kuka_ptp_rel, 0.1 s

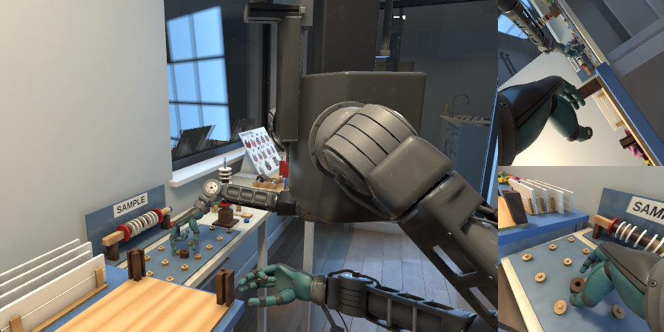R joints -26 17 30 113 60 -68 -15, 364 -391 34, 0 42 -91, 100 0 0, 31, tips 15 15 124, 15 79 125, 7 44 74, -10 40 66. L joints -44 35 -57 125 -126 -45 21, 188 42 129, 97 23 -2, -23 97 -1, 45, tips 15 -17 124, 24 -77 126, 7 -77 125, -10 -40 66. Torso joints 371. Base. Camera 262 689 557, -11 -97 -22, -99 11 0

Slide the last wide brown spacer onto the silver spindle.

R: PTP_REL {A1 0.06, A2 -0.21, A3 -0.30, A4 -0.63, A5 -0.08, A6 0.50, A7 -0.54}
R: GRIP(31.0)
L: GRIP(45.2)
